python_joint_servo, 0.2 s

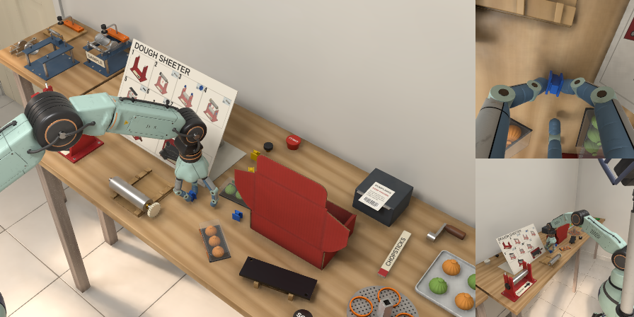R joints 14 53 62 2 58 0, 616 -155 877, 1 0 -100, 97 -26 0, 47, tips 0 -18 147, 13 8 147, -53 31 147. Torso joints 282. Base. Camera -99 -1036 2076, 52 51 -69, 70 -71 0
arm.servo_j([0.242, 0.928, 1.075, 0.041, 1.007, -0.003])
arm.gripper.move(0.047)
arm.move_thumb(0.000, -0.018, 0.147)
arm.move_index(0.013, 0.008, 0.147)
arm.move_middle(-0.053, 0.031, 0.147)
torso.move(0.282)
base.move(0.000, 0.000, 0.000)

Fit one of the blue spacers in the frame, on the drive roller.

arm.servo_j([0.242, 0.904, 1.074, 0.040, 1.032, -0.003])
arm.gripper.move(0.032)
arm.move_thumb(0.000, -0.008, 0.142)
arm.move_index(0.004, -0.001, 0.141)
arm.move_middle(-0.053, 0.031, 0.146)
